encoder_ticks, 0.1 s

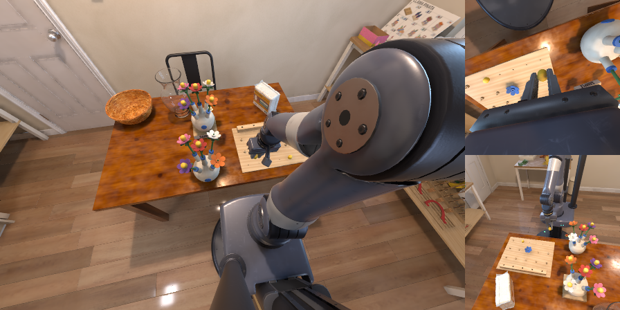R joints 7 7 128 13 39 -20, 320 3 179, 13 13 -98, -6 99 13, 20. Torso joints 476. Base. Head -8 60. Camera 7 145 745, 50 -7 -86, -13 -99 0
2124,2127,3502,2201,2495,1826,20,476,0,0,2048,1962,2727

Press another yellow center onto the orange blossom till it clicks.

2031,2034,3509,2209,2550,1923,0,476,0,0,2048,1961,2727
